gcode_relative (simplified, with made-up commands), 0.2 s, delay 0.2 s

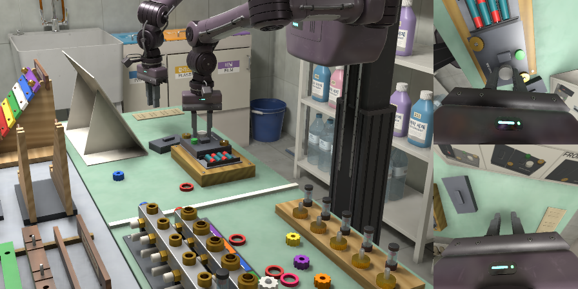R 498 -308 106, 0 1 -100, 28 -96 0, 23. L 435 -46 82, 0 0 -100, 95 -32 0, 29. Base. Camera 981 1291 613, -38 -85 -37, -91 40 0

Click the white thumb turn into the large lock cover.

T2 G91 G1 X-0.4 Y0.0 Z0.2 A0.0 B0.0 C0.0 S44.4
